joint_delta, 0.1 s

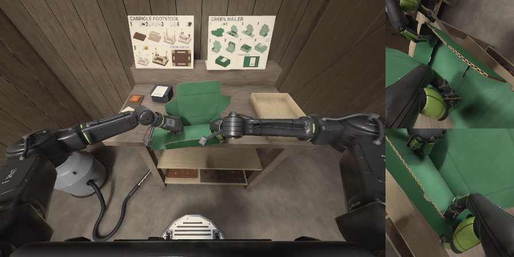R joints 82 40 -99 118 38 -75 62, 475 -123 918, 9 -24 -97, 93 36 -1, 37, tips 15 21 124, 24 72 125, 7 74 126, -10 40 66, -22 39 59. L joints 68 40 -84 91 84 -39 -55, 541 84 878, 44 -2 -90, 4 100 0, 0, tips 13 -33 124, 22 -43 123, 6 -47 122, -10 -44 55, -22 -42 51. Torso joints 443. Base. Head 0 49. Camera 98 -1 1409, 66 0 -75, 0 -100 0

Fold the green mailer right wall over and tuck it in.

R512463481476509471455496t500505499i500498500m499497499r500500500l501500499 L490497497486512500485500t508459478i495515491m499513491r500501501l501501500 E500499
